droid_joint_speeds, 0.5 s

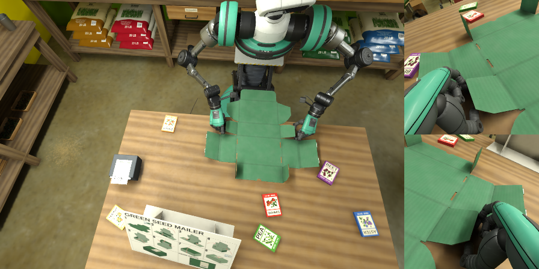R joints 14 44 -15 126 38 -67 43, 477 -166 782, -1 34 -94, 100 2 -1, 16, tips 17 25 106, 17 69 108, 6 43 74, -10 40 66, -21 39 60. L joints 18 65 -23 126 47 -53 53, 477 199 783, 0 -35 -94, -100 0 0, 16, tips 17 -25 106, 17 -69 108, 6 -43 74, -10 -40 66, -22 -39 60. Torso joints 181. Base. Camera 969 -195 1778, -40 -8 -91, -12 99 -4

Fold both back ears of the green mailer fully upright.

[0.23, -0.11, -0.12, 0.09, -0.08, -0.27, 0.14, 0.84, 0.000, 0.000, 0.000, 0.000, 0.000, 0.000, 0.000, 0.000, 0.000, 0.000, 0.000, 0.000, 0.000, 0.000, 0.000, 0.25, -0.12, -0.09, 0.11, -0.02, -0.28, 0.11, 0.83, 0.000, 0.000, 0.000, 0.000, 0.000, 0.000, 0.000, 0.000, 0.000, 0.000, 0.000, 0.000, 0.000, 0.000, 0.000, -0.001, 0.000, 0.000, 0.000]
